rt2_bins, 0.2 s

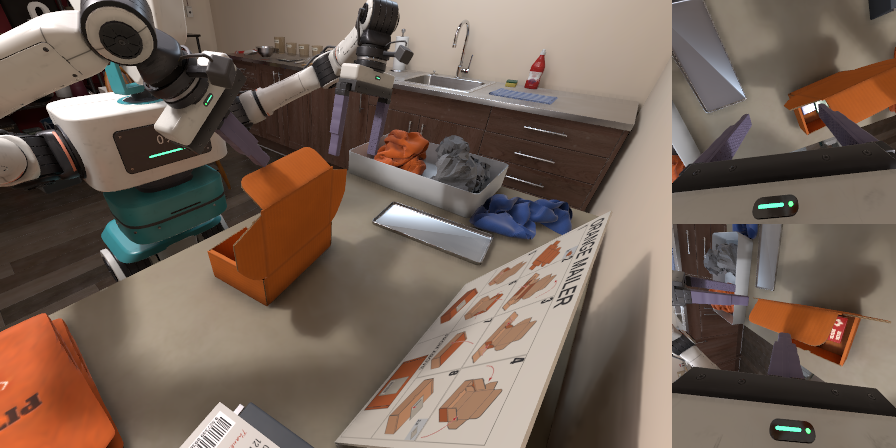R 457 29 280, -9 63 -77, 10 -77 -64, 0. L 484 269 237, 3 -25 -97, -6 -97 25, 126. Base. Camera 891 -269 495, -53 63 -57, 75 66 2

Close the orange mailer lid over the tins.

0 138 118 136 105 120 137 175 130 110 128 128 128 128 4 128 128 128
